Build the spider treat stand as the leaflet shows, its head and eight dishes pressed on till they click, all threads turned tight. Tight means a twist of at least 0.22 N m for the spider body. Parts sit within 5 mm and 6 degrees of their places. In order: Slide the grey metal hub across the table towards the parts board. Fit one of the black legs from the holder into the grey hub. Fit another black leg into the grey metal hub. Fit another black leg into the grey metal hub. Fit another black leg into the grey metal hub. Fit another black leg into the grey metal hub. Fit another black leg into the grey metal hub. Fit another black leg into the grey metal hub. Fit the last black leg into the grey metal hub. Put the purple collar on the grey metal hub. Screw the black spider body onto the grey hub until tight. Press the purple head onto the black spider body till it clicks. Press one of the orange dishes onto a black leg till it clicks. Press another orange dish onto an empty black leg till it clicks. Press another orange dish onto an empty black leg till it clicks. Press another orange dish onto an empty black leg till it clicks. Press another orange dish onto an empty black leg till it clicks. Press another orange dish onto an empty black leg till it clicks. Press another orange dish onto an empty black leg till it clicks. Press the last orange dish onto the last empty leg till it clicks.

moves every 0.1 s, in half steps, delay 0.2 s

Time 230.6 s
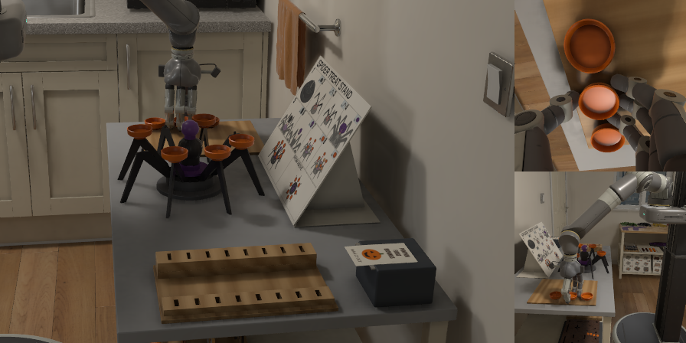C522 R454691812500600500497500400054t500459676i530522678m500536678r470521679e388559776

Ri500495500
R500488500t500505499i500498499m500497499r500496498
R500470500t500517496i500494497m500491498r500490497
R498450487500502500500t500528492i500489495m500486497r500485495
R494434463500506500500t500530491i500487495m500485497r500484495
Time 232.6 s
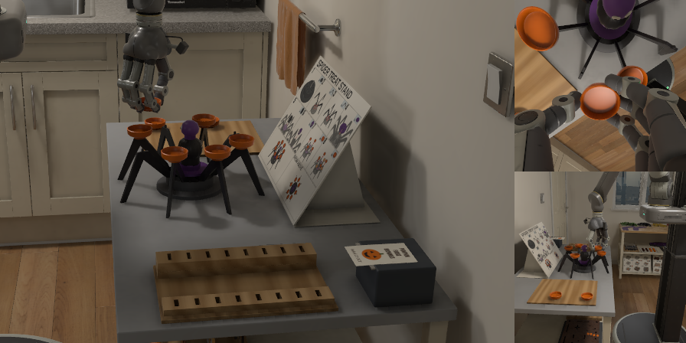C522 R441652727499600498447497415048t500463675i530515677m500535678r470520678e387505751

R482518386497520503500t500519495i500494498m500486497r500487496
R485534414497516503500t500521494m500485496r500486495
R493544449497510500500
R497538477t500524493i500492497m500484496r500484495
R497518492t500527491i500490496m500482495r500483493
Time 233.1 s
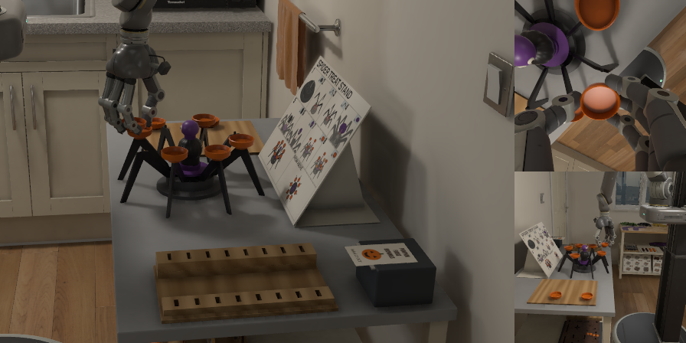C522 R437658697497600498433496426049t500463675i530515677m500535678r470520678e406504738

Rt500528491m500481495r500482493
R500498500t500526492i500491497m500483496r500483494
Rt500520494i500494498m500486496r500487495
R508504497i500495498
R517508491500502497500t500520495
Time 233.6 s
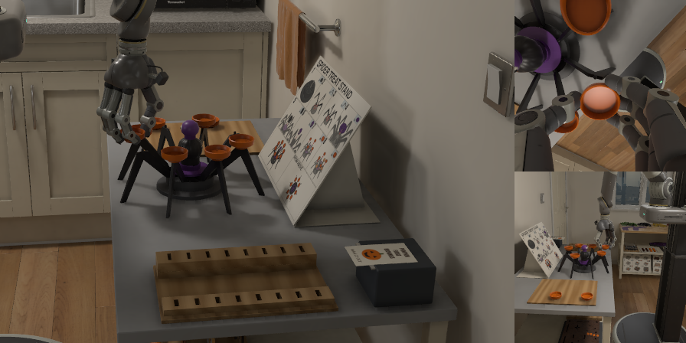C522 R437660696497600497433496426048t500463675i530515677m500535678r470520678e408506738

R524510487r500487496
R528510485500500497500
R524508490500500497500
R510506496
R501506499
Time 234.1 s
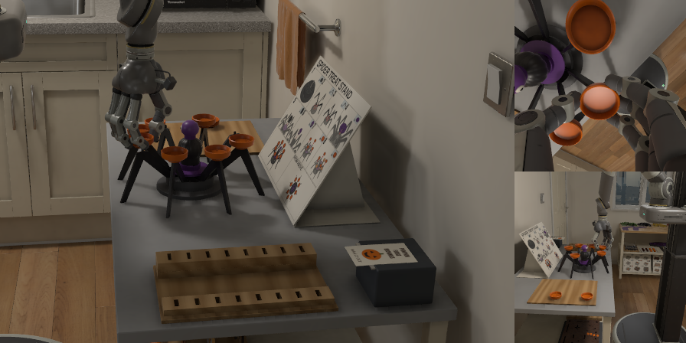C522 R442663694499600497432497427049t500463675i530515677m500535678r470520678e412509737

R500508500
R500508500
R500508500
R500506500
hold
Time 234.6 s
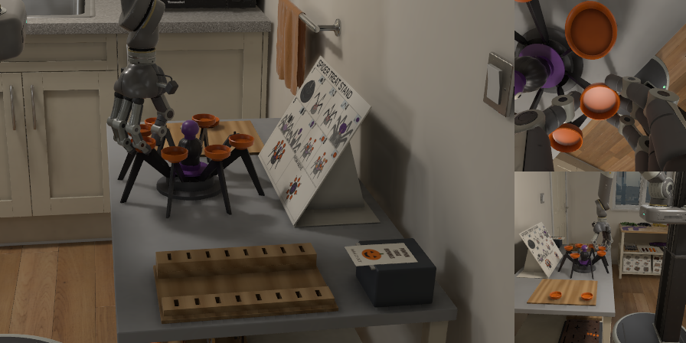C522 R443665693499600497432497427049t500463675i530515677m500535678r470520678e414510737

Rt500523493i500493498m500485496r500486495
Rt500526492i500492497m500483495r500484494
Rt500529491i500491497m500482495r500482494
R500504500e500508508
R500510500
R500514500m500481495
R500518500
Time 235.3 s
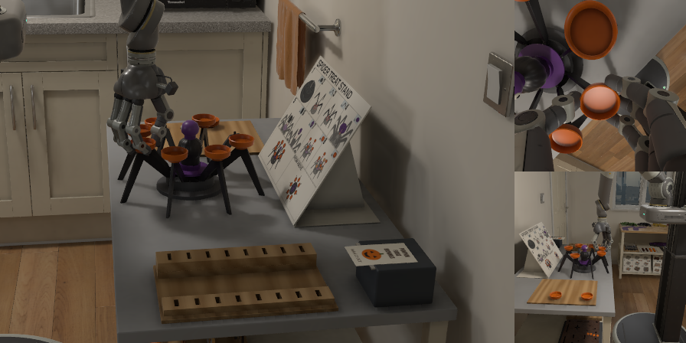C522 R443665693500600497432497427048t500463675i530515677m500535678r470520678e415511738

R501522501t500529490i500488495m500484496r500484494
R501522501
R501524501
hold
hold
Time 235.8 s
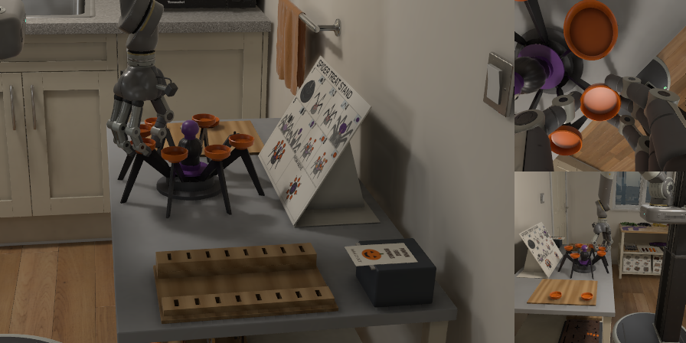C522 R443666693500600497432498427048t500464674i530515676m500536678r470520678e416512738

hold
Rt500524492i500491497m500483496r500487496
Ri500492498m500483496
hold
R496496496t500523492m500485496
